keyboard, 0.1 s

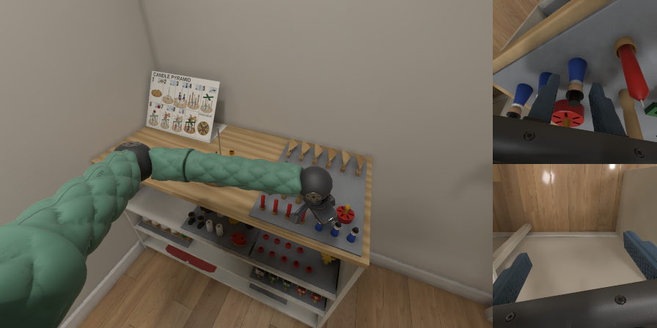R 784 323 257, 0 100 0, -98 0 20, 110. L 238 597 423, 32 94 12, -35 0 94, 36. Base. Head 11 40. Camera 647, 0 65 76, 100 1 0

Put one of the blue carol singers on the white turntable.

L> x36
